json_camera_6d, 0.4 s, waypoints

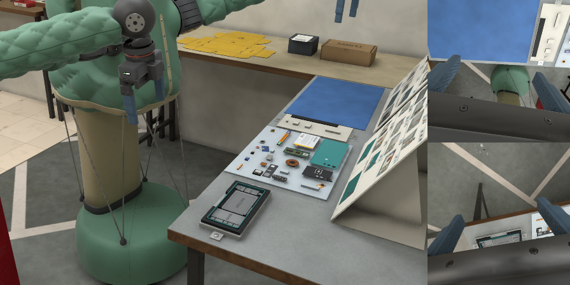R -153 -83 1018, 4 84 55, 40 -51 76, 110. L 423 -406 1418, -3 88 47, -60 36 -72, 110. Camera 600, 3 -89 -46
{"right": {"position": [-0.153, -0.083, 1.018], "rotation": [-0.914, -0.187, 0.361, 0.404, -0.514, 0.757], "gripper": 0.110}, "left": {"position": [0.423, -0.406, 1.418], "rotation": [0.801, 0.302, -0.517, -0.598, 0.356, -0.718], "gripper": 0.110}}

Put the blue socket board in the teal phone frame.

{"right": {"position": [-0.123, -0.097, 1.031], "rotation": [-0.956, -0.164, 0.243, 0.291, -0.436, 0.851], "gripper": 0.110}, "left": {"position": [0.423, -0.406, 1.419], "rotation": [0.801, 0.301, -0.517, -0.598, 0.355, -0.719], "gripper": 0.110}}
